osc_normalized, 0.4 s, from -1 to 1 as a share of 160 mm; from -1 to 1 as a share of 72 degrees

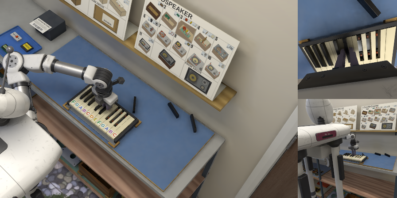R 611 -19 56, 10 2 -99, 1 -100 -2, 14. Base. Camera -78 -715 1480, 48 33 -81, 65 -76 7

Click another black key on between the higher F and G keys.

[0.003, -0.002, 0.063, 0.000, 0.000, 0.000, 0.75, 0.000, 0.000, 0.000]
